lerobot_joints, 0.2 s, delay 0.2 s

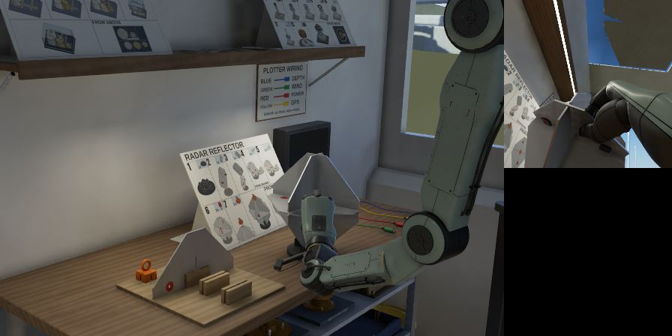R joints 63 4 60 -140 -71 137, 180 -551 160, -32 -94 -12, -3 -11 99, 0, tips 19 40 150, 28 55 144, 7 55 142, -13 45 71. Torso joints 787. Base. Camera 745 990 651, -25 -94 -23, -97 25 2
{"j1.pos": 63.3, "j2.pos": 3.5, "j3.pos": 60.5, "j4.pos": -139.7, "j5.pos": -70.9, "j6.pos": 137.0, "grip.pos": 0, "thumb_x.pos": 18.7, "thumb_y.pos": 39.7, "thumb_z.pos": 149.9, "index_x.pos": 27.5, "index_y.pos": 54.7, "index_z.pos": 143.9, "middle_x.pos": 6.7, "middle_y.pos": 55.0, "middle_z.pos": 142.0, "ring_x.pos": -13.4, "ring_y.pos": 45.3, "ring_z.pos": 70.7, "t1.pos": 787.0, "forward.pos": 0.0, "left.pos": 0.0, "turn_left.pos": 0.0}

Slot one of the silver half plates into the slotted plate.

{"j1.pos": 63.4, "j2.pos": 3.7, "j3.pos": 60.2, "j4.pos": -139.8, "j5.pos": -71.1, "j6.pos": 137.2, "grip.pos": 21, "thumb_x.pos": 23.7, "thumb_y.pos": 23.7, "thumb_z.pos": 148.8, "index_x.pos": 28.5, "index_y.pos": 68.9, "index_z.pos": 149.9, "middle_x.pos": 6.7, "middle_y.pos": 69.0, "middle_z.pos": 150.0, "ring_x.pos": -13.1, "ring_y.pos": 45.4, "ring_z.pos": 71.3, "t1.pos": 787.0, "forward.pos": 0.0, "left.pos": 0.0, "turn_left.pos": 0.0}
